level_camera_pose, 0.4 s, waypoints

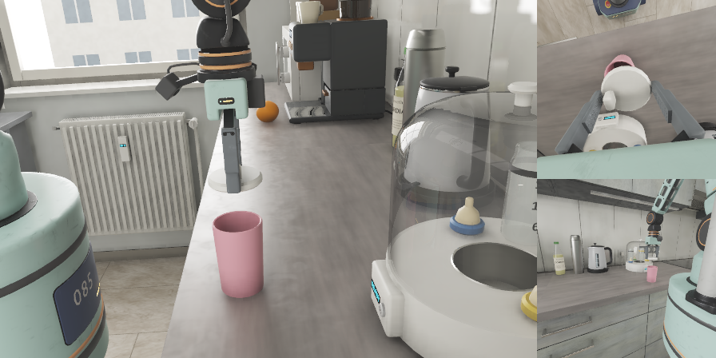R -55 213 576, 0 100 0, -3 0 100, 70. Camera 377, -2 36 93, 100 5 0
R486553394500600500497500600070

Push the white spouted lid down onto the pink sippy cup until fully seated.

R486556392500600500497500600061
